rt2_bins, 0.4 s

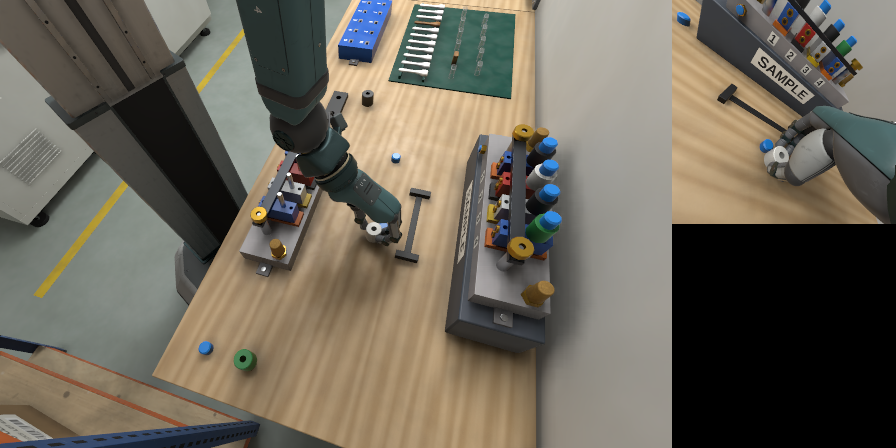R 520 119 26, 0 0 -100, 97 22 0, 21, tips 15 29 124, 21 65 125, 4 64 125. Base. Camera 679 -115 524, -37 34 -86, 73 68 -5

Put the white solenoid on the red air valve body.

0 118 128 152 128 128 128 239 128 129 128 127 127 128 128 128 128 128 128 128
